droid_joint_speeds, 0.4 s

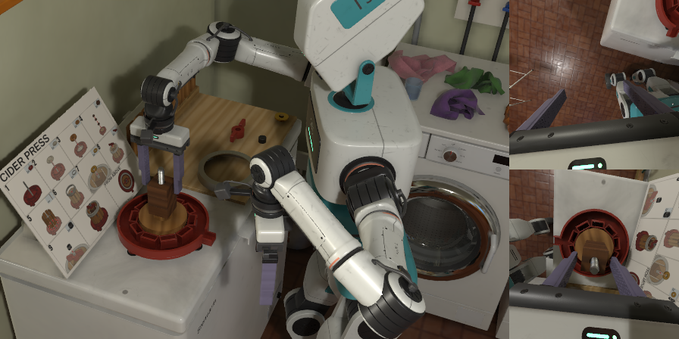R joints 103 13 -93 79 -78 92 -1, 490 -28 178, 0 0 -100, 92 -39 0, 74. L joints 153 82 -117 130 -60 111 -128, 270 340 259, 0 0 -100, 0 -100 0, 128. Torso joints 378. Base. Camera 377 1271 1243, -6 -78 -62, -100 5 5

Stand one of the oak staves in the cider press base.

[0.11, 0.31, 0.08, 0.27, 0.09, 0.13, -0.01, 0.42, 0.00, -0.01, 0.00, 0.00, 0.00, 0.00, 0.01, 0.00, 0.000, 0.000, 0.000, 0.000]
